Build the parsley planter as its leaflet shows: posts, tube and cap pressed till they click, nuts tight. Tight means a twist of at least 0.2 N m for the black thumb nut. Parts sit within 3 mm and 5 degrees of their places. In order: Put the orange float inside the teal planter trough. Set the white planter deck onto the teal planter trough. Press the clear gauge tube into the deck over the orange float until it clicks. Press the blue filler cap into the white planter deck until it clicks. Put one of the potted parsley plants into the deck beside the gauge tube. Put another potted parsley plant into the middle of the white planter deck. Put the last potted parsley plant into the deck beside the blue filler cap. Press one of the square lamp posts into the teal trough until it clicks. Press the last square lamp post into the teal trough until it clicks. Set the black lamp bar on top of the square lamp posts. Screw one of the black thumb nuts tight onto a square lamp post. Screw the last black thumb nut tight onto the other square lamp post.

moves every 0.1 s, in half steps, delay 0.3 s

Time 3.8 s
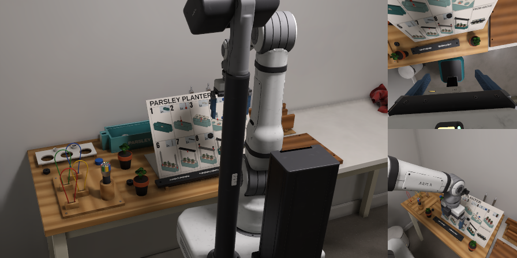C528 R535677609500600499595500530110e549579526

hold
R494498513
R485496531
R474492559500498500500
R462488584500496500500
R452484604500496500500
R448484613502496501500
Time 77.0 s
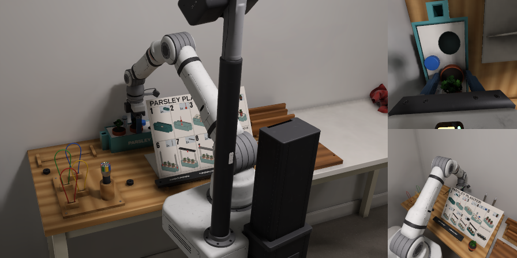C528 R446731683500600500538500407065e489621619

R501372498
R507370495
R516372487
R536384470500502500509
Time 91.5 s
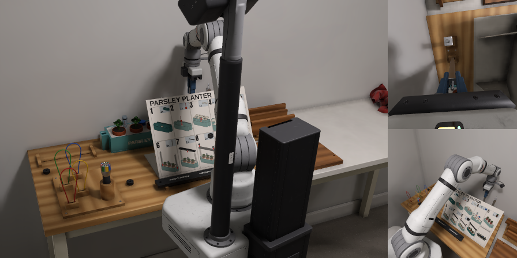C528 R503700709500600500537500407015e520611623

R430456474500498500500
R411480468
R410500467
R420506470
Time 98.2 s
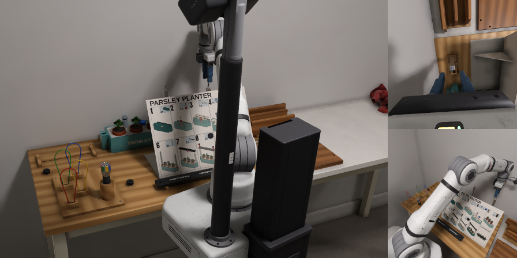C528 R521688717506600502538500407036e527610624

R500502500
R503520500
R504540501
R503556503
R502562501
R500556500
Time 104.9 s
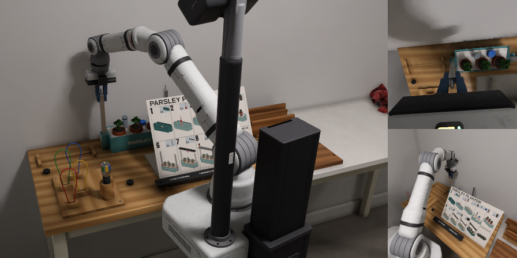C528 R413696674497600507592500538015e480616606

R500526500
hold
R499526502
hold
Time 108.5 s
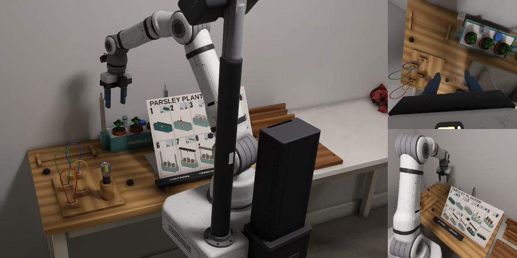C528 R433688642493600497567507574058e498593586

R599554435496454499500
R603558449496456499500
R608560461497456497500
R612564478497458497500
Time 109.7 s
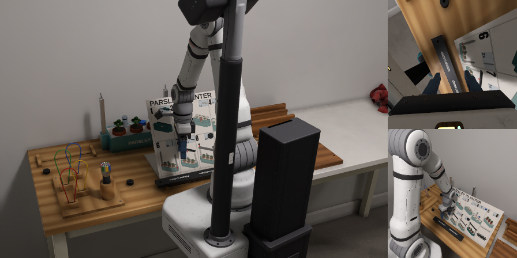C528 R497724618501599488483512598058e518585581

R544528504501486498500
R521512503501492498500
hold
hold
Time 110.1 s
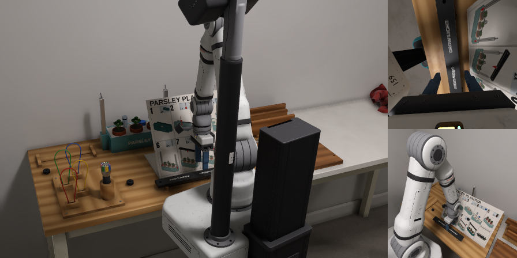C528 R514735618503599488464513592058e522589592

R500500500
R502502501
R502514501
R503528503
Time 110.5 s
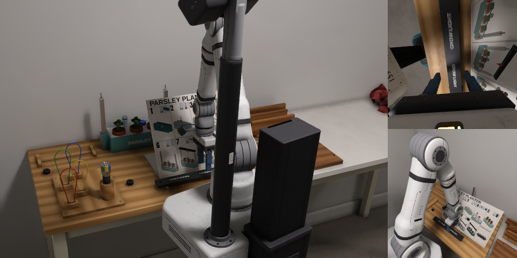C528 R516736618504599489462512592058e522590594

R503540503
R503544503
R502540501
R500530500
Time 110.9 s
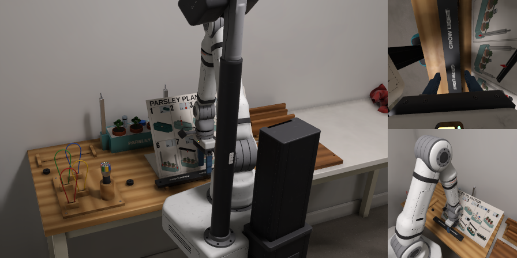C528 R516740619504599488462512592058e522591598

R500514500
R500504500
hold
R500500500500502500460
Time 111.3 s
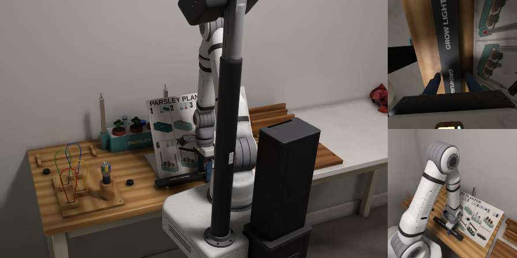C528 R516747619504599488462513592058e519597607

R500500500500502500460
R501500498500500500460
R501500498500500500460
R500498500500500500460
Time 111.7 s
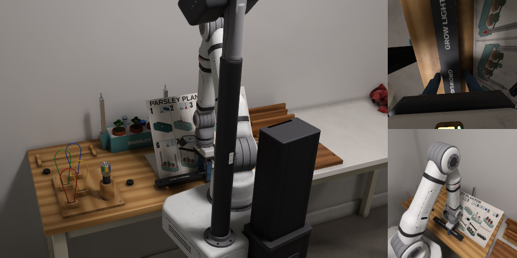C528 R516747619504599488463512592055e519597607

hold
hold
R500500500
hold
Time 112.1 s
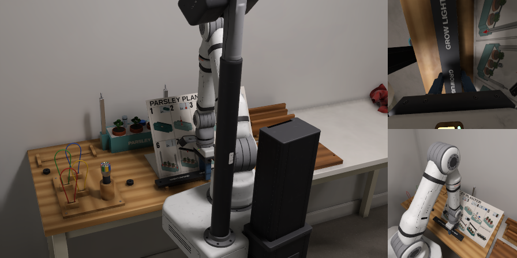C528 R517747619504599489463512592040e519597607

hold
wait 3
R500478500
R498454499
R491426498500506500500
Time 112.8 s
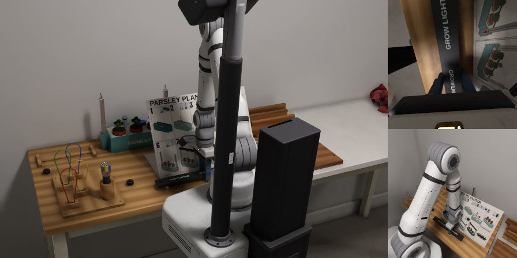C528 R517747619504599489463512592040e519597607

R480406496500516500500
R461398496500528500500
R446404493500538500500
R423414491499554502500
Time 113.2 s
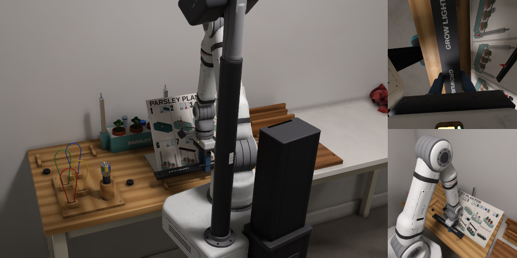C528 R515736619504599489465512593040e521592598

R406424490497568503500
R396436489497576503500
R393446489499578502500
R392452491499578502500
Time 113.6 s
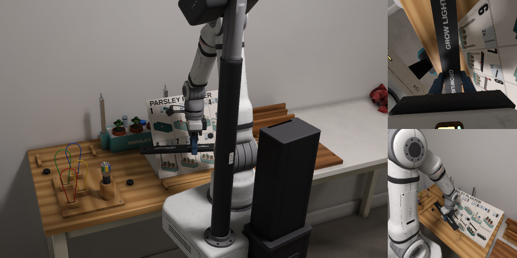C528 R502717617501599488497512599040e524583576

R390452489499578504500
R392452491499578504500
R392452491500578503500
R393452495500578503500
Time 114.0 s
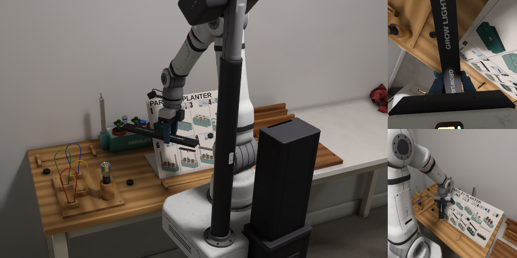C528 R481706615495599490550511586040e523581568

R398454499500578503500
R407456510497578503500
R412460522497578503500
R423464537500578503500
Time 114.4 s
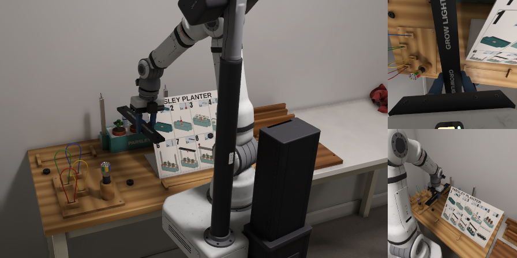C528 R459696613490599495588511546040e521581566

R436468550502578501500
R451472569502578501500
R462478589500578503500
R480486609499574502500
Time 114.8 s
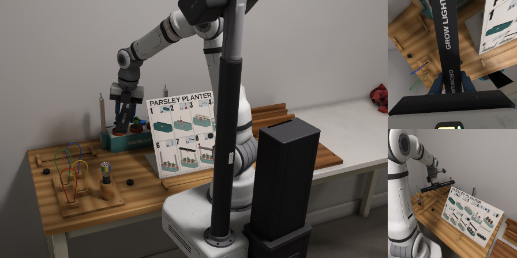C528 R442688618488599501599512491040e514583568

R496492621500570500500
R509496627503564500500
R515500627503558500500
R517500615502550501500
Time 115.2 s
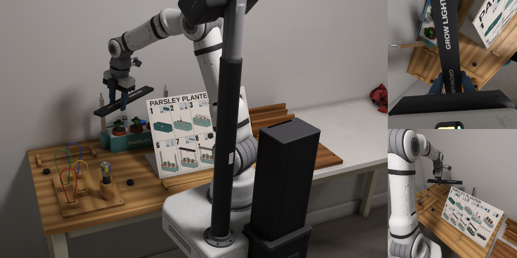C528 R435684638490599506580512441040e506587576

R516502601502544501500
R512500574501532498500
R508500549501520498500
R503498524501510498500
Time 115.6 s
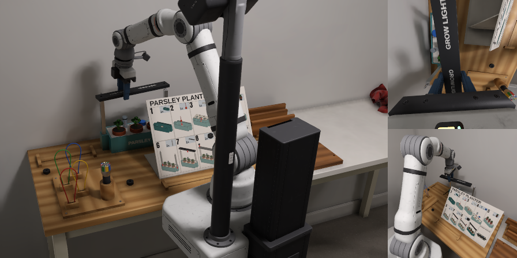C528 R437684663493599510550512414040e500593590

R502498507502504501500
hold
hold
R498500499506500500500
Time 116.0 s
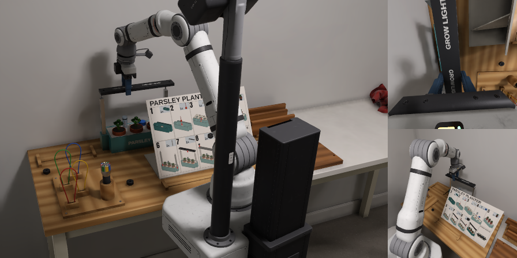C528 R439684672496599511537512408040e498598597

R497500500510502501500
R498498499510502501500
hold
hold
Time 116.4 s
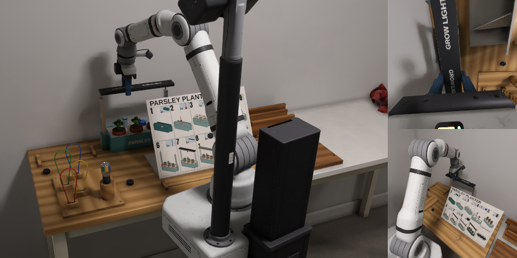C528 R438685672495599514537515408040e498597596

hold
hold
R497500513
R491500529
R486502538
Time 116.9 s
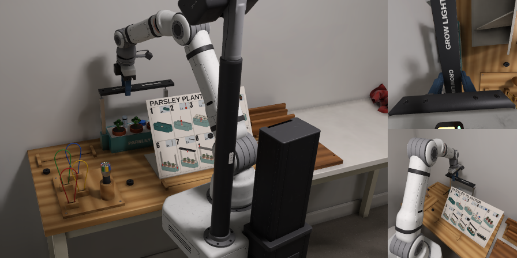C528 R438685672495598517536518409040e499596595

R484502539
R488500535
R491500529
R494506516
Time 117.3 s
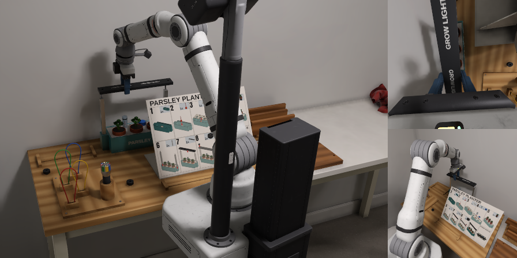C528 R436685677495598517536517408040e497599598

R498512506
R500516500
R501516498
R501516498
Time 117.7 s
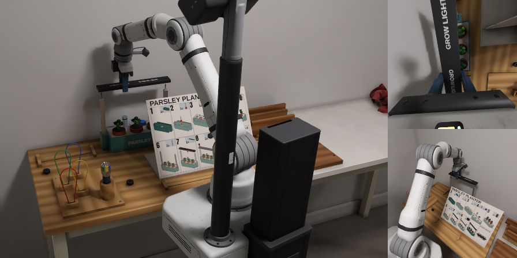C528 R434686683495598517536517408040e494603603

R501514498
R500508500
R500502500
hold
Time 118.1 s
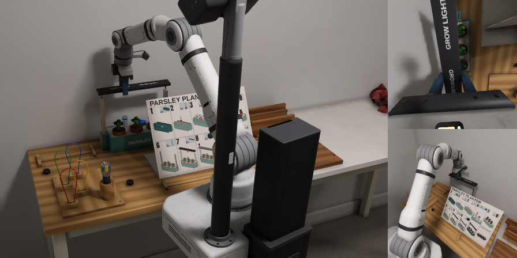C528 R434689683495598517536518408040e493604603

hold
R501508498
R500518500
R500522500
R500518500
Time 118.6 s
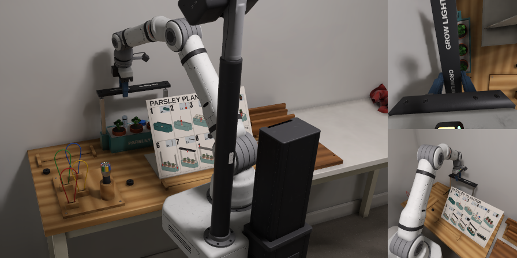C528 R434691683495598517536518409040e493604604

R501510498
hold
hold
R501504498498500499516
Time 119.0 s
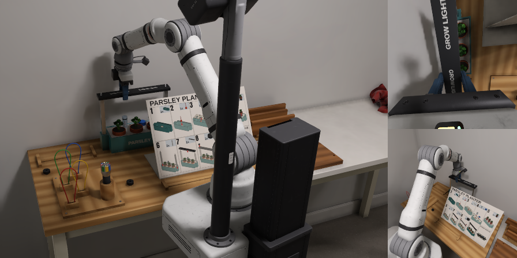C528 R434694683494598517536518409040e493605604

hold
hold
R500500500
R500496500
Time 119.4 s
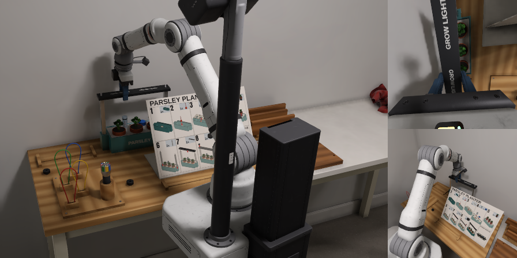C528 R434695683495598517536517408045e493605604

R500480500
R500460497500498500500
R502448483499488502500
R503452466496474502481
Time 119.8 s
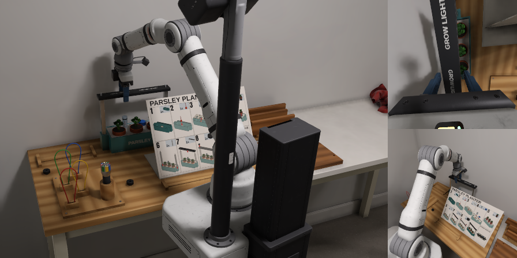C528 R434695683495599516536517408056e492606605

R506474439493454502500
R508500417490436502500
R510516403487426500500
R513522400486424498500
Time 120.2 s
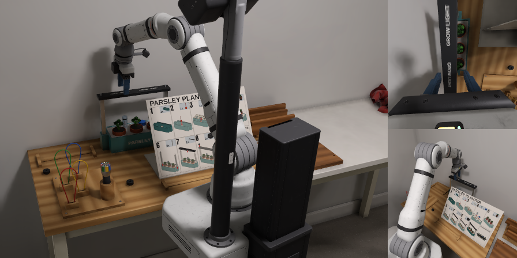C528 R435685678492599514548516414050e495602601

R513528400486424498500
R514532398487422497500
R515540400490422494500
R515548400491422492500
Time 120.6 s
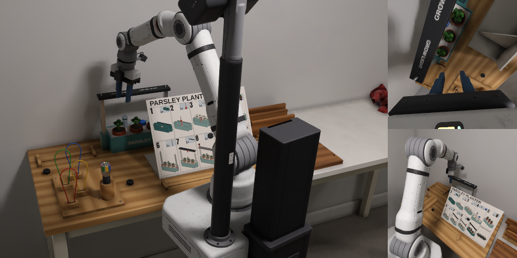C528 R437689658488599500585510448037e500595593

R516560402491422492500
R517570404492422493500
R516582408495426493500
R514592414497432495500
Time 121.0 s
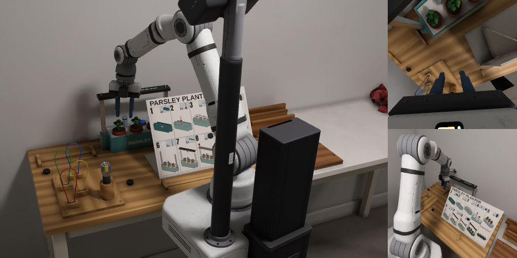C528 R440697637496599488600504501037e500593588

R513600424497438495500
R509604434498444496500
R509600444501454498500
R507588453500462500500
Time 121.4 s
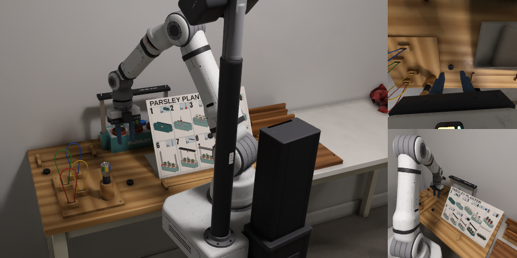C528 R444715619508599485586501551037e495594584

R506564466500472500500
R504542480500482500500
R501520490
hold
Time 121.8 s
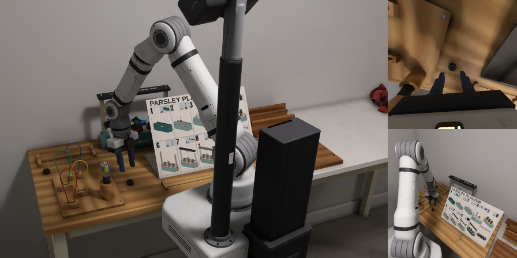C528 R446735607514598489565500576037e484600585

hold
hold
R505510504
R508524507
R508536507
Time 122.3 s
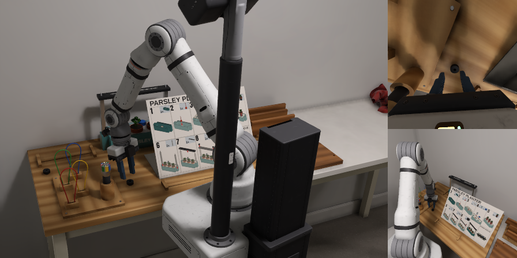C528 R446739605514598490561500579037e481602585

R506540502
R504534501
R502524501
R500512500
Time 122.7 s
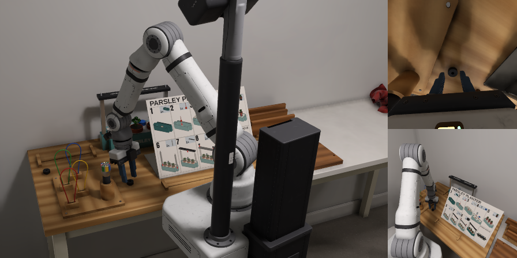C528 R447744607514598489561500579037e479604587

hold
hold
R500500500500500500463
hold
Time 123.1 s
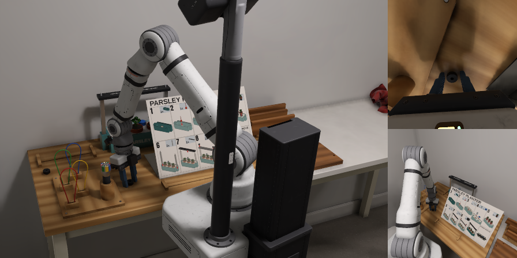C528 R448749607514598489561500579037e476608590

hold
hold
hold
hold
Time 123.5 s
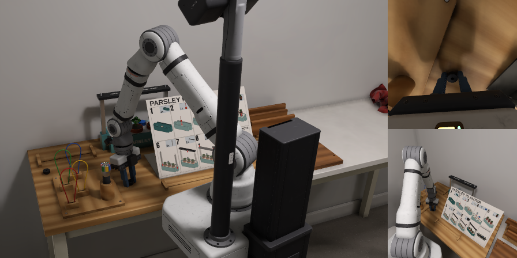C528 R448749607514598489561500579025e476608589

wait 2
R500480500
R499458502500498500500
R498430509500492500500
R491410519500482500500
R480402541500468500500
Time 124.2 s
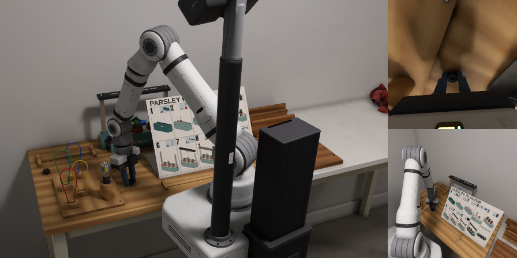C528 R448748607514598489561500579025e476607589

R470404559500454500500
R463412576501440498500
R458418585501432498500
R457424590501430498500
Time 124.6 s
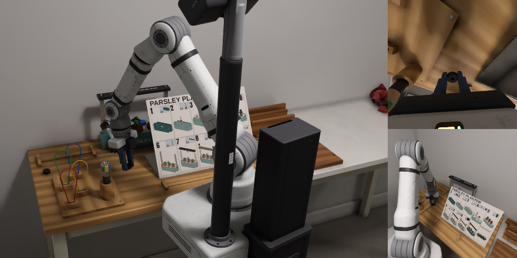C528 R445730611515599491550500586025e485599585

R456426591501428498500
R456426591501428498500
R454424590502428501500
R452424588502428501500
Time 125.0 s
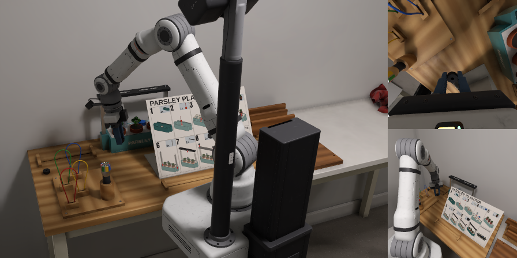C528 R437713628517598499506500600025e487598586

R452424588501430498500
R454426587501430498500
R454428587502430501500
R459432581502434501500
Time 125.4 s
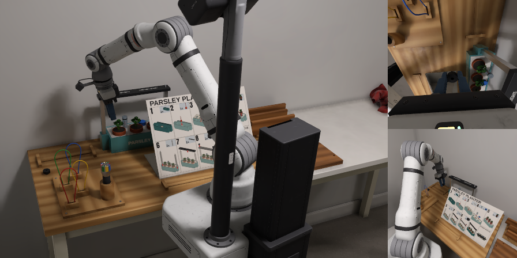C528 R427697647515599507456500590025e485601590

R464442569503444500500
R472458547503458500500
R482472530500474500500
R493486515500486500500
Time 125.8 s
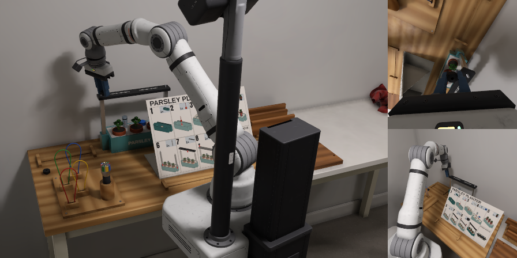C528 R417682665510599514418500558025e481608597

R498496506
hold
hold
R502516504
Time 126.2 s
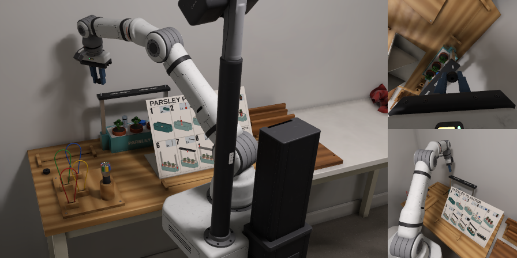C528 R413676672507599516408500539025e479612601

R502534510
R504542511
R502536507
R502528504
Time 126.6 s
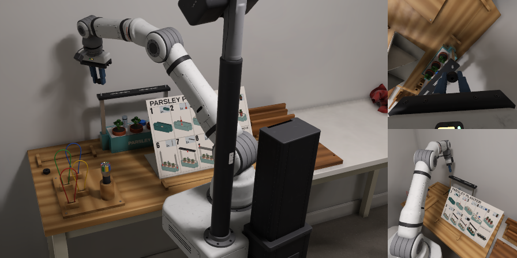C528 R413677672507598516408500538025e479613601

R502526501
R500524500
R500522500
R500516500
